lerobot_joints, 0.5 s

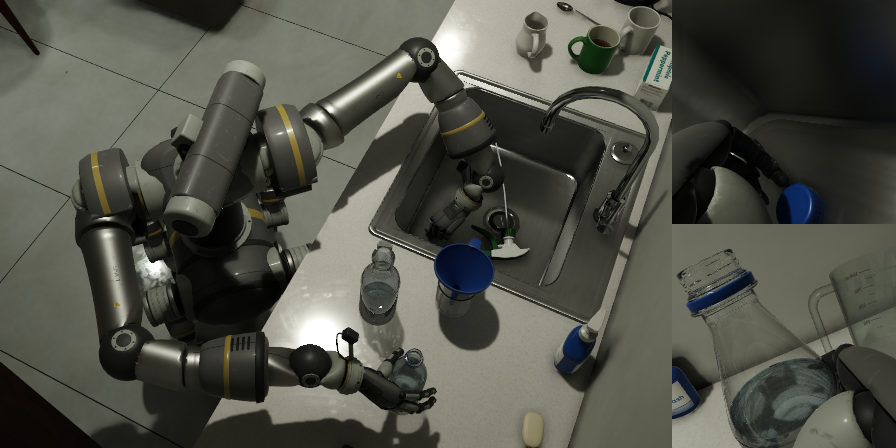R joints 130 6 -95 80 -110 20 -81, 722 265 1013, -23 85 -47, 97 26 0, 81, tips 13 -11 103, 17 80 106, 3 90 105, -10 90 102, -24 88 86. L joints 99 116 -105 101 138 -63 -121, 329 515 752, 0 0 -100, -21 98 0, 29, tips 13 -11 104, 13 -68 105, 6 -37 62, -8 -34 55, -18 -33 50. Torso joints 109. Camera 1069 -4 2229, -49 16 -86, 32 95 0
{"right_j1.pos": 130.2, "right_j2.pos": 6.2, "right_j3.pos": -95.0, "right_j4.pos": 80.0, "right_j5.pos": -109.8, "right_j6.pos": 20.4, "right_j7.pos": -80.6, "right_grip.pos": 100, "right_thumb_x.pos": 12.8, "right_thumb_y.pos": -10.7, "right_thumb_z.pos": 102.8, "right_index_x.pos": 16.7, "right_index_y.pos": 79.6, "right_index_z.pos": 106.0, "right_middle_x.pos": 3.1, "right_middle_y.pos": 89.9, "right_middle_z.pos": 105.2, "right_ring_x.pos": -10.2, "right_ring_y.pos": 89.7, "right_ring_z.pos": 102.4, "right_little_x.pos": -23.6, "right_little_y.pos": 87.9, "right_little_z.pos": 85.8, "left_j1.pos": 99.3, "left_j2.pos": 116.4, "left_j3.pos": -105.3, "left_j4.pos": 100.8, "left_j5.pos": 138.1, "left_j6.pos": -62.8, "left_j7.pos": -121.4, "left_grip.pos": 36, "left_thumb_x.pos": 12.7, "left_thumb_y.pos": -10.8, "left_thumb_z.pos": 104.2, "left_index_x.pos": 12.6, "left_index_y.pos": -67.6, "left_index_z.pos": 105.2, "left_middle_x.pos": 5.6, "left_middle_y.pos": -36.8, "left_middle_z.pos": 62.0, "left_ring_x.pos": -8.2, "left_ring_y.pos": -33.8, "left_ring_z.pos": 55.2, "left_little_x.pos": -17.8, "left_little_y.pos": -32.6, "left_little_z.pos": 49.8, "t1.pos": 109.2}

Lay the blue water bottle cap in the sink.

{"right_j1.pos": 130.2, "right_j2.pos": 6.1, "right_j3.pos": -95.0, "right_j4.pos": 80.0, "right_j5.pos": -109.9, "right_j6.pos": 20.4, "right_j7.pos": -80.5, "right_grip.pos": 97, "right_thumb_x.pos": 12.9, "right_thumb_y.pos": -6.5, "right_thumb_z.pos": 102.8, "right_index_x.pos": 17.7, "right_index_y.pos": 78.6, "right_index_z.pos": 107.1, "right_middle_x.pos": 3.1, "right_middle_y.pos": 90.1, "right_middle_z.pos": 105.1, "right_ring_x.pos": -10.2, "right_ring_y.pos": 89.9, "right_ring_z.pos": 102.3, "right_little_x.pos": -23.8, "right_little_y.pos": 87.4, "right_little_z.pos": 86.2, "left_j1.pos": 99.3, "left_j2.pos": 116.4, "left_j3.pos": -105.3, "left_j4.pos": 100.8, "left_j5.pos": 138.1, "left_j6.pos": -62.8, "left_j7.pos": -121.4, "left_grip.pos": 36, "left_thumb_x.pos": 12.8, "left_thumb_y.pos": -10.9, "left_thumb_z.pos": 104.2, "left_index_x.pos": 12.6, "left_index_y.pos": -67.0, "left_index_z.pos": 105.2, "left_middle_x.pos": 5.7, "left_middle_y.pos": -36.9, "left_middle_z.pos": 61.7, "left_ring_x.pos": -8.3, "left_ring_y.pos": -33.9, "left_ring_z.pos": 55.3, "left_little_x.pos": -17.6, "left_little_y.pos": -32.5, "left_little_z.pos": 49.8, "t1.pos": 109.1}
